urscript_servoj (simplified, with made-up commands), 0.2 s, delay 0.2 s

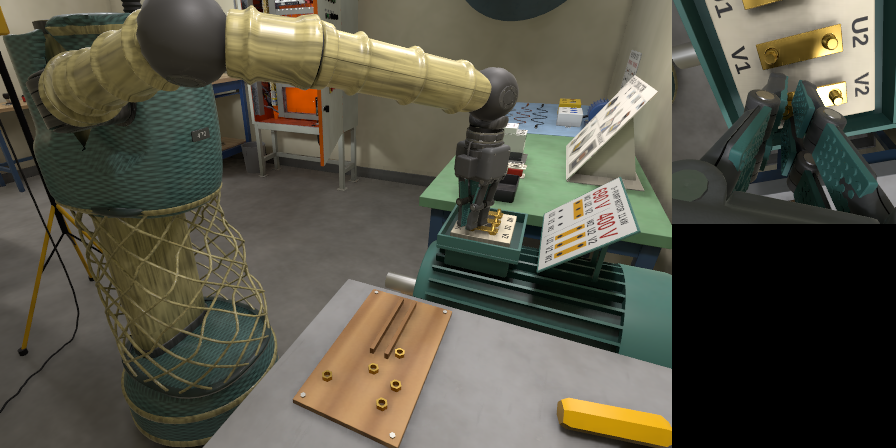R joints 105 17 66 71 110 77 -11, 903 -10 88, 0 0 -100, 86 -51 0, 8. Torso joints 579. Base. Camera 978 -737 420, -42 79 -44, 89 45 -3
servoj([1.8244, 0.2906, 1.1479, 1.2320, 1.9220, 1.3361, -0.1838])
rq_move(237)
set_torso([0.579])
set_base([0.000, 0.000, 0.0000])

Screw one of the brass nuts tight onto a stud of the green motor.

servoj([1.8684, 0.2713, 1.0676, 1.2346, 1.9899, 1.2884, 0.6477])
rq_move(255)
set_base([0.000, 0.000, 0.0001])
